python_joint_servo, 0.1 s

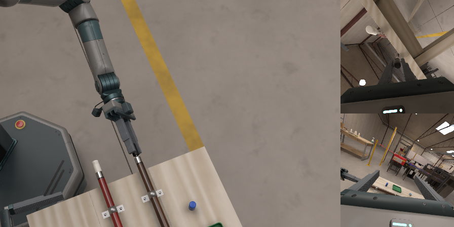R joints 34 79 -49 140 -8 -16 -118, 548 -214 314, 74 67 -7, 65 -68 33, 128. L joints 12 43 -51 105 -130 -11 -131, 574 104 17, 71 -71 -1, 33 33 -88, 29. Torso joints 766. Camera 845 -339 1444, -14 39 -91, 92 38 2
right.servo_j([0.598, 1.370, -0.852, 2.442, -0.132, -0.276, -2.060])
right.gripper.move(0.128)
left.servo_j([0.202, 0.754, -0.890, 1.832, -2.272, -0.198, -2.293])
left.gripper.move(0.029)
torso.move(0.766)

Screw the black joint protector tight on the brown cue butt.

left.servo_j([0.273, 0.789, -1.006, 1.835, -2.011, -0.264, -1.861])
